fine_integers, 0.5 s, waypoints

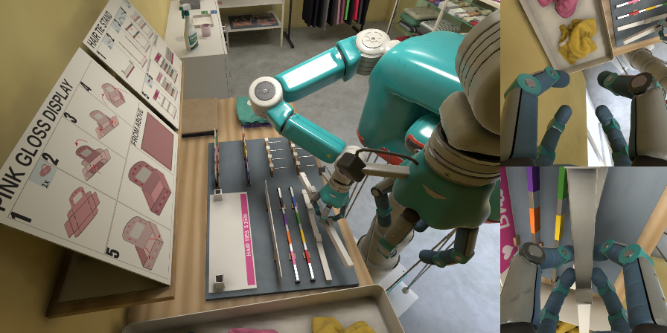R 299 -106 122, 21 -1 -98, -45 89 -11, 23, tips 0 -18 121, 18 0 121, 0 18 121, -18 0 121. L 503 141 552, 0 0 -100, 0 -100 0, 42, tips 0 28 123, 28 0 123, 0 -28 123, -28 0 123. Base. Camera 749 185 861, -37 -58 -72, -82 57 -3
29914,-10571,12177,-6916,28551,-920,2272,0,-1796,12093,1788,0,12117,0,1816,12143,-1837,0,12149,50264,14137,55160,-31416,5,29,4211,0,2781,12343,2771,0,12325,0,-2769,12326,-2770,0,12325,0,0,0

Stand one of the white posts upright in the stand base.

39528,-11660,19026,-11508,24286,-5888,829,0,328,10752,-1327,0,9870,0,-1335,9816,1371,0,9805,50315,14066,55158,-31419,4,15,4198,0,2779,12347,2929,0,12365,0,-2927,12365,-2929,0,12365,-91,-2,4
